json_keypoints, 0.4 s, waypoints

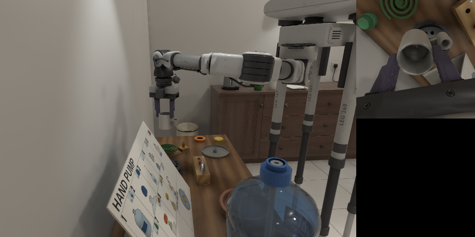R 722 -223 227, 0 -1 -100, -64 77 -1, 51. Base. Camera 1105 607 504, -45 -84 -31, -88 48 -2
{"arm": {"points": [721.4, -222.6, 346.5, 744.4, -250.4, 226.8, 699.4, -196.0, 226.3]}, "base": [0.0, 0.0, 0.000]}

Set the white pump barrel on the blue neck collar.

{"arm": {"points": [730.9, -86.6, 405.3, 759.5, -100.0, 285.4, 702.5, -74.0, 285.3]}, "base": [0.1, -0.2, 0.000]}
